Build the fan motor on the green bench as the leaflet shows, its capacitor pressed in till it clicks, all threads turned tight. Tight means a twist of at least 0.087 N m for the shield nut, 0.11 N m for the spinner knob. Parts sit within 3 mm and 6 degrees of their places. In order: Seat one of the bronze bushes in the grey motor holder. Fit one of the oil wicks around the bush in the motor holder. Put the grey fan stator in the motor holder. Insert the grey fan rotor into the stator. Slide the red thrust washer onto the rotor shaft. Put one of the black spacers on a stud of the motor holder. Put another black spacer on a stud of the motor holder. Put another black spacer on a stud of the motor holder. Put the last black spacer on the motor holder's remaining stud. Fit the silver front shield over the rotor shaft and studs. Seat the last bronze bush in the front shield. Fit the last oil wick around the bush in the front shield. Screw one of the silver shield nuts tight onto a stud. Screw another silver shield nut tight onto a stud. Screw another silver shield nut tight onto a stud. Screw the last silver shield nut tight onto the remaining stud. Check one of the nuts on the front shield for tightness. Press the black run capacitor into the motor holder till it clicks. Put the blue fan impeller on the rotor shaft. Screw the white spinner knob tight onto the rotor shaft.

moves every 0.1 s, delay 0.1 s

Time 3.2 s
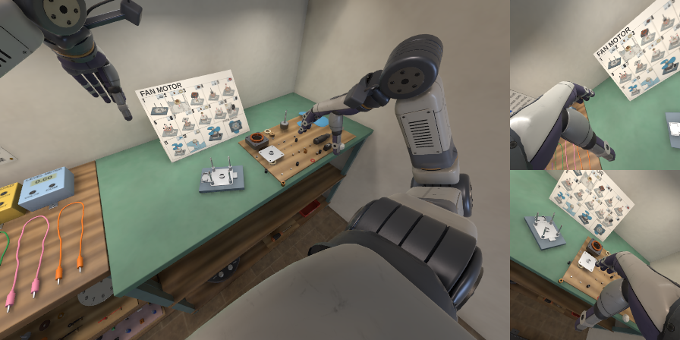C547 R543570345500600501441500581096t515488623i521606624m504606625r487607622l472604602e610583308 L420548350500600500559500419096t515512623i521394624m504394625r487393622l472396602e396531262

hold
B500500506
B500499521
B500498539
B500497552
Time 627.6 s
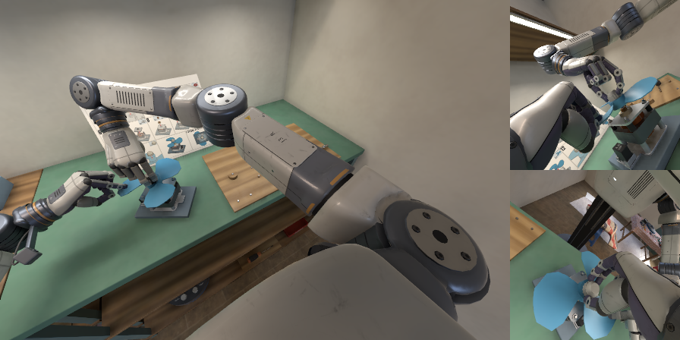C547 R424590331500600501552501415026t515525625i524565626m506567625r490540566l479539560e485544329 L405596325557557559461582458000t521456580i517454624m506456575r490460566l478461560e379597210

R499503500500511500500t502525493i498490497m500487496r500500497l500500497
R498504500500515500500t502523493i498490496l501500497e511498509
R497504500500518500500t503526492i498488496m499487495r500500497e513500511 L500503500
R497505500500519500500t504529490i497486495m499485494r500500497l501501497e513501512 L500504500
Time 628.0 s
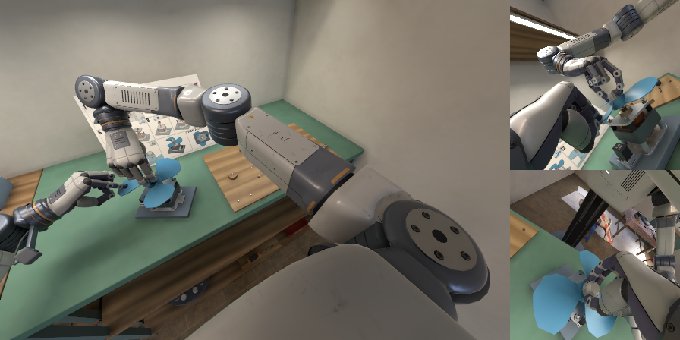C547 R424591331500600500542500409022t514527624i524563625m507565625r490540564l479539557e487544331 L405596326557557559461582458000t521456581i517453624m506456575r490460566l478461560e379597210

R496506500500519500500t506532488i497485495m499483493
R496507500500519500500t507535485i497484494m499482492r500500497 L500504501500500500500
R495507500500519500500m499481492r500500497l500500498 L500504500i500502499
R495507500500520500500t508534486i496484494l500500498 L500505501
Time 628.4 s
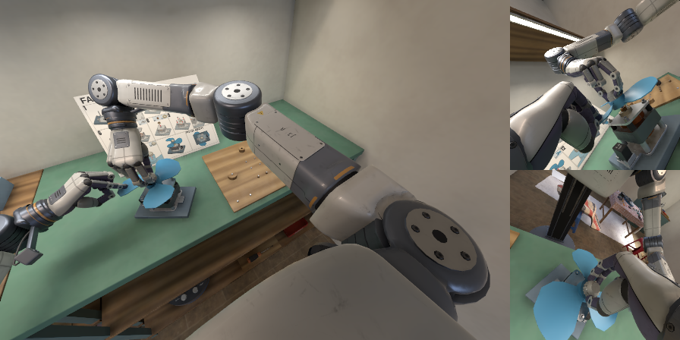C547 R424591331501600501519501402021t512528624i525563625m506565625r490540561l479540555e492544336 L405596326556557560461582458000t521456581i517452625m506456575r490460566l478461560e379597210

R495506500500519500500r500501497l500500498
R495506501500520500500e517501511
R494506501499519501500t509534486l500501499e518498510 L500506500
R494506502500518501500
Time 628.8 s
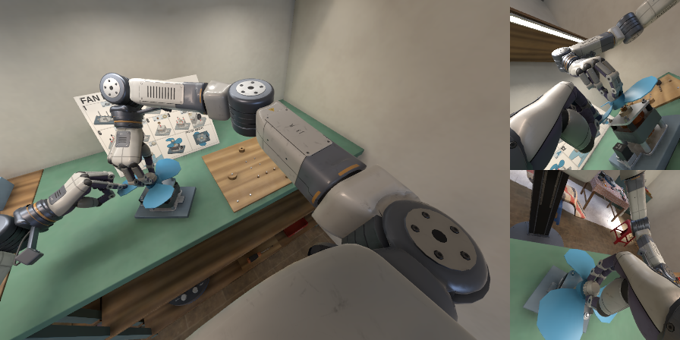C547 R423592331501600501495501400021t512528624i525563625m507565625r491540557l479540552e498545340 L404596326556557560461582459000t521456580i517452624m506456575r490460566l478461560e379598210

R494506502500516501500i496483494r499501499l500501499 Li500501500
R494506502500515500500
R497506502499513500500
R497506502500511500500t509534485i497481493m499485493r500502499l500501500
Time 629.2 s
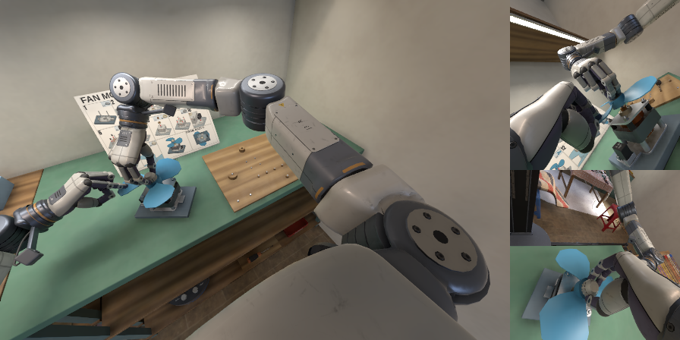C547 R423592331500600500475501403020t513528624i524565625m506562625r490541556l478541551e504543343 L405597326556557560461582459000t521456581i517450625m506456575r490460566l478461560e379598210

R497505502500508500500 Li501505498
hold
Li501505498
Li500503499
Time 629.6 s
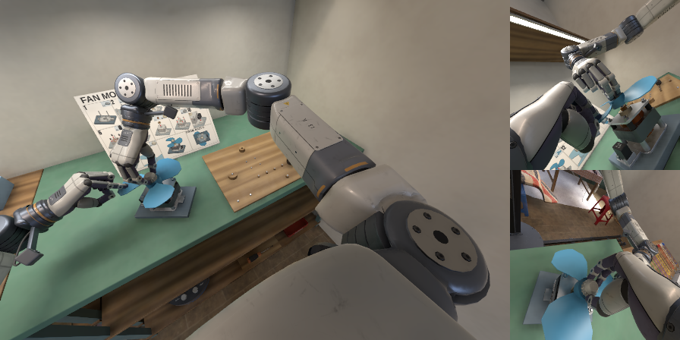C547 R423592332501600500465500406020t513529623i526564625m506562624r490543556l478542551e507543344 L405597326556557560461582459000t521456581i517451625m506456575r490460566l478461560e379598210

hold
Rt511534486i494480493 L500505501
Li501504498
hold
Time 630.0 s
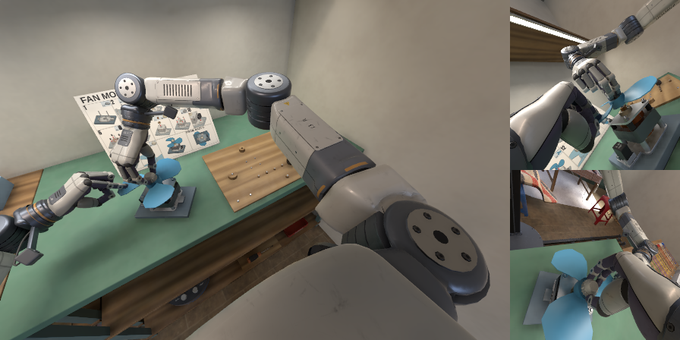C547 R423592332501600500465500406020t513529623i526564625m506562624r490543556l478542551e507543344 L405596326556557560461582459000t521456581i517451625m506456575r490460566l478461560e379598210

hold
Rt512534486i496479492 Li500503499
hold
hold
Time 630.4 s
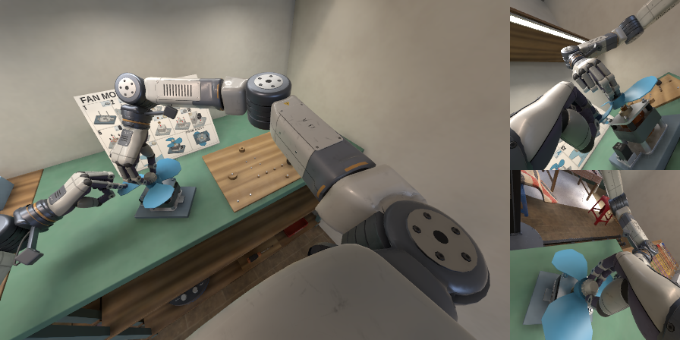C547 R423592331501600500465500406020t513528624i524565626m506562624r490543556l478542551e507543344 L405596326556557560461582459000t521456581i517451625m506456575r490460566l478461560e379598210

hold
Li501504498
hold
Li501503498
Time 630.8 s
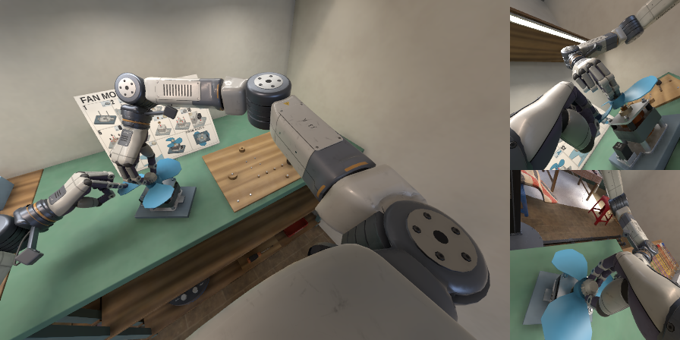C547 R423592331501600500466500406020t514528624i524565625m506562624r490543556l478542551e507543344 L405596326556557560461582459000t521456581i517450625m506456575r490460566l478461560e379598210

Li501504498
hold
Li500503498
hold
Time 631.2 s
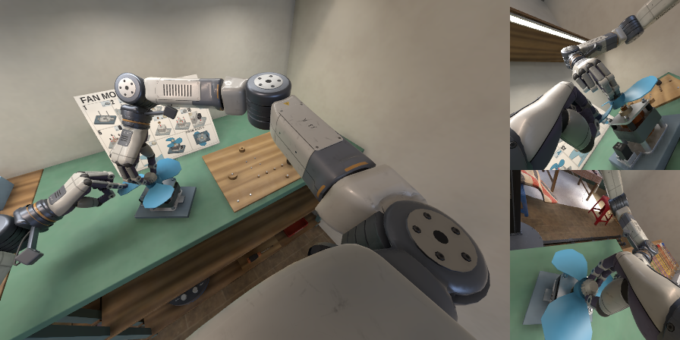C547 R423592331501600500466500406020t514528624i524565625m506562624r490543556l478542551e507543344 L405596326556557560461582459000t521456581i517451625m506456575r490460566l478461560e379598210

Li500502499
Rt512534485m499486493
hold
hold
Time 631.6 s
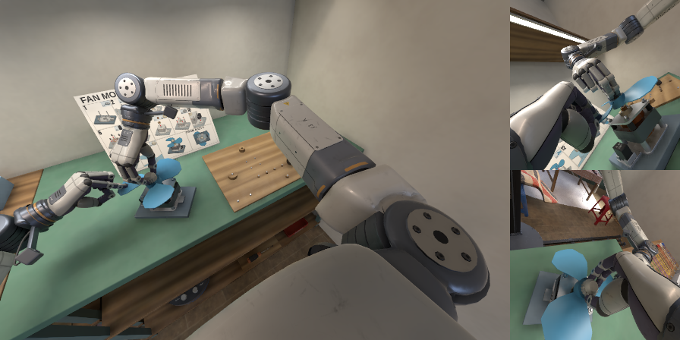C547 R423592331501600500466500406020t514528624i524565625m506561624r490543556l478542551e507543344 L405596326556557560461582459000t521456581i517451625m506456575r490460566l478461560e379598210

Li500501499
Li500501499
Li500501499
Li500501499
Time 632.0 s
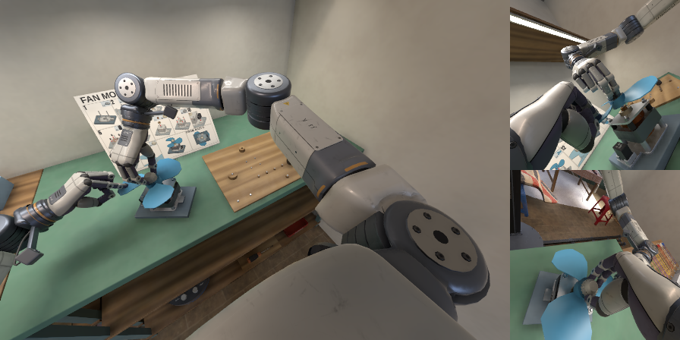C547 R423592331501600500466500406020t515528624i523565626m505561624r490543556l478542551e507543344 L405596326556557560461582459000t521456581i517451625m506456575r490460566l478461560e379598210

Rm501488494 Li500501499
Li500500499
hold
hold
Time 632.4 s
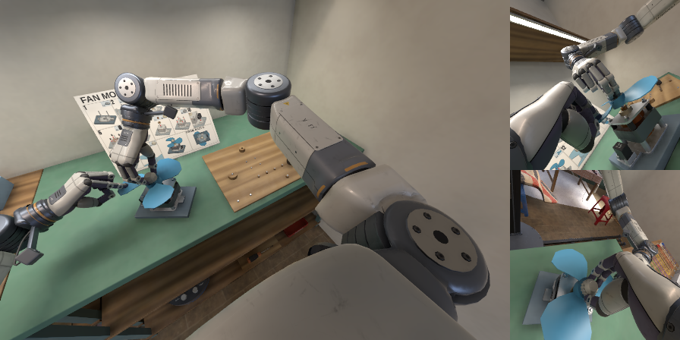C547 R423592331500600500466500406020t515528624i523566626m506561624r490543556l478542551e507543344 L405597326556557560461582459000t521456581i517450625m506456575r490460566l478461560e379598210

hold
hold
hold
hold
Li500500499
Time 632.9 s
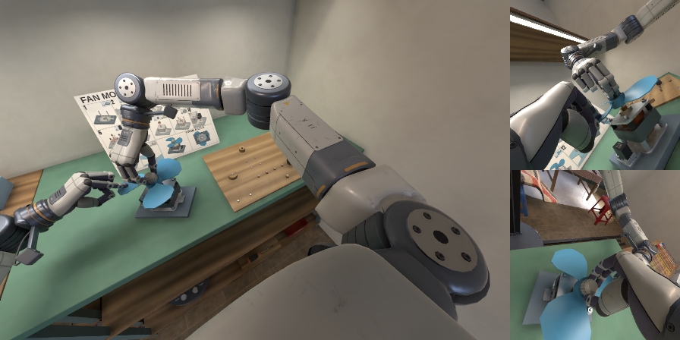C547 R423592331500600500465500406020t516528624i523566626m506561624r490543556l478542551e507543344 L405597326556557560461582459000t521456581i517450625m506456575r490460566l478461560e379598210

hold
hold
Rt509534485
hold
